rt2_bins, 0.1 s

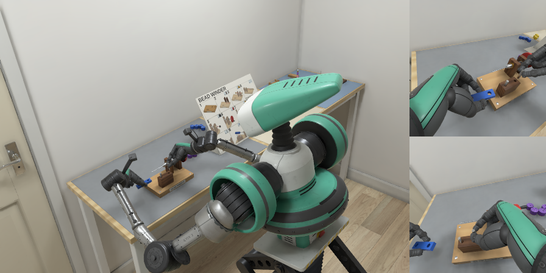R 597 58 917, 25 70 -67, 94 -34 -1, 0, tips 15 37 124, 16 55 126, 6 44 64, -10 42 58, -22 41 53. L 593 202 901, -12 -65 -75, -98 18 0, 6, tips 16 -30 124, 16 -59 126, 7 -44 66, -10 -42 59, -21 -40 54. Base. Camera -472 804 1773, 65 -58 -50, -69 -72 -6

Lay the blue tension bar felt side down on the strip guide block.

0 128 128 126 131 130 128 255 128 128 128 128 128 128 128 128 128 128 128 128 128 128 128 128 128 128 128 128 128 255 128 128 128 128 128 128 128 128 128 128 128 128 128 128 128 128 128 128
